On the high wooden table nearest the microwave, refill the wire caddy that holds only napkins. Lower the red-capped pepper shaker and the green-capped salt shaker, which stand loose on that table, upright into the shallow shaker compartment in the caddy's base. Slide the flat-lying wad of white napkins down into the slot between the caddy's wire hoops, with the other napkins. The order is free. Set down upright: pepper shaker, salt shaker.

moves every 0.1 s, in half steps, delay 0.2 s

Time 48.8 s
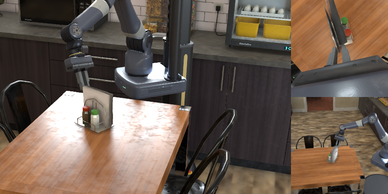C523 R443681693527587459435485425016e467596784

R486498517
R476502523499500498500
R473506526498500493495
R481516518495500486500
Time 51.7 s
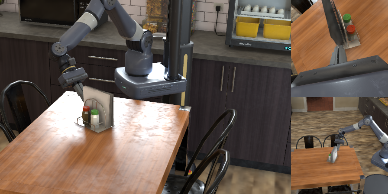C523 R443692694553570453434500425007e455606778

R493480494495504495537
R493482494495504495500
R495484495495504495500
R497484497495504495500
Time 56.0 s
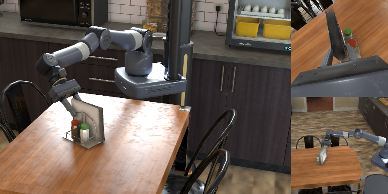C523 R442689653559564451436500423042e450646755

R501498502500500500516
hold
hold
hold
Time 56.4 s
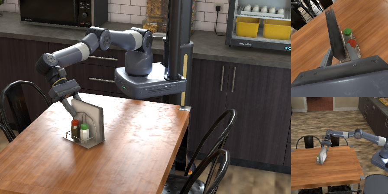C523 R442689653559564451436500423053e450646755

hold
hold
hold
hold
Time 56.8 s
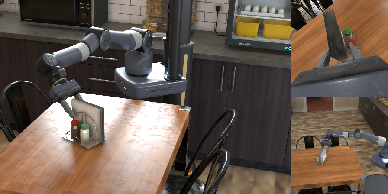C523 R442689653559564451436500423058e450646755

R496494507
R488484514
R478470523
R466458537
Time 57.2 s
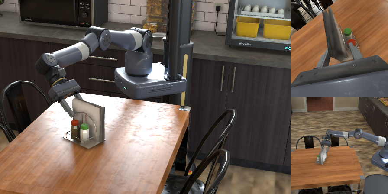C523 R442688654559564451436500423058e450646755

R460448554
R464444573
R474448582
R481456580
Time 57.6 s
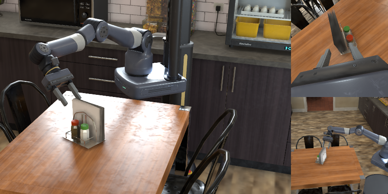C523 R434679663559564451436500423058e447638760

R484464566502500500500
R489474547
R496486526
R499494512
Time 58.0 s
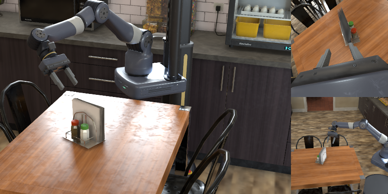C523 R429670679559564451436500423058e447618772

hold
hold
hold
hold
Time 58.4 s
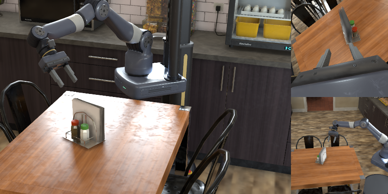C523 R429669680559564451436500423058e447617773

hold
hold
hold
hold
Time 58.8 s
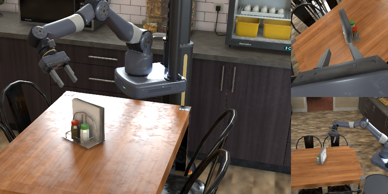C523 R429670680559564451436501423058e447617773

hold
hold
hold
hold
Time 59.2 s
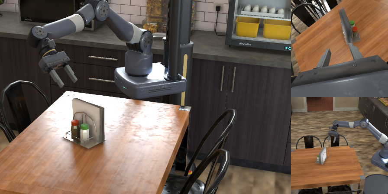C523 R429670680559564451436501423058e447617773

done
